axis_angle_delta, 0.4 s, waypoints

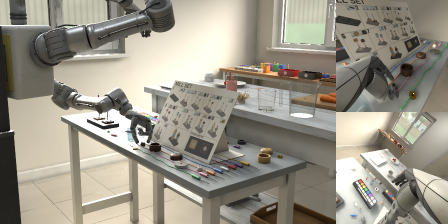R 543 -148 475, 0 0 -100, 100 0 0, 104, tips 9 -10 133, 25 112 135, 7 113 135, -11 113 131. L 426 -313 26, -29 -38 -88, -79 61 0, 18, tips 15 -27 134, 17 -75 136, 7 -47 80, -11 -44 72. Base. Camera -746 -1567 529, 71 67 -22, 68 -73 0

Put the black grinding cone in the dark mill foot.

right position: 0.0 0.1 0.0; rotation: -0.78 -0.62 0.05 0.1
left position: 0.0 0.1 -0.9; rotation: -0.39 -0.61 -0.69 0.2; gripper: 1.5; thumb: 0.1 -0.2 0.0; index: 0.0 0.3 0.0; middle: 0.0 0.0 0.0; ring: 0.0 0.0 -0.1
base: 0.0 0.0 0.0
